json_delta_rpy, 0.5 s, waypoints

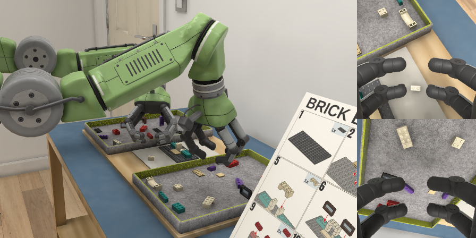R 524 -229 101, 22 11 -97, -42 91 1, 24, tips 18 -20 131, 18 20 130, -18 20 130, -18 -20 131. L 464 -23 70, -32 -59 -74, -88 48 0, 24, tips 19 20 131, 18 -20 131, -18 -20 131, -18 20 131. Base. Camera 113 -865 425, 43 85 -31, 89 -45 1

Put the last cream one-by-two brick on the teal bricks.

{"right": {"position": {"x": 0.0, "y": -0.5, "z": -0.1}, "thumb": {"thumb_x": 0.0, "thumb_y": -0.1, "thumb_z": -0.7}, "index": {"index_x": 0.0, "index_y": 0.7, "index_z": 0.2}, "middle": {"middle_x": 0.0, "middle_y": 0.3, "middle_z": 0.1}, "ring": {"ring_x": 0.0, "ring_y": -0.1, "ring_z": 0.1}}, "left": {"position": {"x": -1.4, "y": -4.9, "z": -16.0}, "rotation": {"roll": 35.4, "pitch": -17.5, "yaw": -5.7}, "thumb": {"thumb_x": 0.0, "thumb_y": 0.1, "thumb_z": 0.0}, "index": {"index_x": 0.0, "index_y": 0.0, "index_z": 0.1}, "middle": {"middle_x": 0.0, "middle_y": -0.6, "middle_z": 0.0}, "ring": {"ring_x": 0.0, "ring_y": 0.2, "ring_z": -0.1}}, "base": {"forward": 0.1, "left": 0.0, "turn_left": 0.0}}
